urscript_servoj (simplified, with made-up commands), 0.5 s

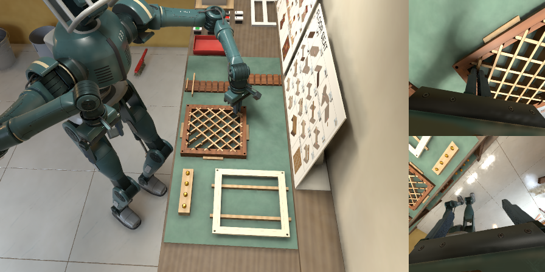R joints 128 66 -98 113 -65 108 -130, 360 -298 1188, 0 0 -100, 0 -100 0, 110. L joints 76 47 -86 90 -99 84 28, 500 252 908, 0 0 -100, -27 -96 1, 5. Torso joints 431. Base. Camera 972 -673 2057, -35 51 -79, 84 55 -2
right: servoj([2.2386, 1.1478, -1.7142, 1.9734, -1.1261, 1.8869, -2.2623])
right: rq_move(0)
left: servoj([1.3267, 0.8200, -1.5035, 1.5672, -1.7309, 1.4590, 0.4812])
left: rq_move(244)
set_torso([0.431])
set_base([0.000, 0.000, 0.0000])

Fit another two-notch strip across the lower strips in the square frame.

left: servoj([1.3150, 0.8170, -1.5079, 1.5613, -1.7390, 1.4456, 0.4798])
left: rq_move(255)
set_base([0.000, 0.000, 0.0003])
